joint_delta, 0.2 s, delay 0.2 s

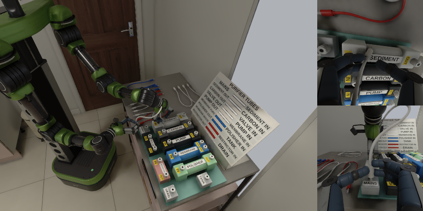R joints 9 2 104 86 -87 12, 607 -94 973, 80 60 1, 59 -80 9, 4, tips 0 -10 125, 12 11 130, -12 12 131. L joints -27 49 60 -43 -85 -121, 738 -8 941, 11 9 -99, 78 61 14, 22, tips 0 20 130, 12 -19 130, -12 -19 130. Torso joints 549. Base. Camera 870 -717 1757, -16 70 -70, 97 23 1

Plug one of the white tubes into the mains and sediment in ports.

R500500501500500500496t500519486i500481487m500480487 L489494526495478493501t500500500i500500500m500499502 B500500500
